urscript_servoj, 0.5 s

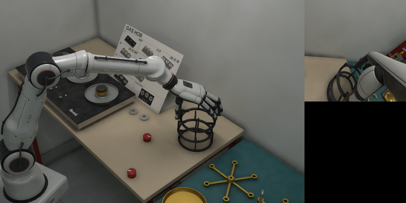R joints 36 19 91 -45 37 39, 609 -464 142, 8 -14 -99, 48 -86 16, 131, tips 21 -6 178, 29 129 181, 6 164 171, -17 145 173, -40 145 147. Torso joints 367. Base. Camera -591 -940 1187, 69 39 -61, 49 -87 0
servoj([0.6267, 0.3249, 1.5849, -0.7793, 0.6532, 0.6835])
rq_move(9)
set_thumb([0.021, -0.006, 0.178])
set_index([0.029, 0.129, 0.181])
set_middle([0.006, 0.164, 0.171])
set_ring([-0.017, 0.145, 0.173])
set_little([-0.040, 0.145, 0.147])
set_torso([0.367])
set_base([0.000, 0.000, 0.0000])

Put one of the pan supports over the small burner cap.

servoj([0.5608, 0.2009, 1.6883, -0.6200, 0.6215, 0.4782])
rq_move(38)
set_thumb([0.020, 0.010, 0.181])
set_index([0.029, 0.128, 0.181])
set_middle([0.006, 0.147, 0.175])
set_ring([-0.017, 0.144, 0.173])
set_little([-0.040, 0.144, 0.148])
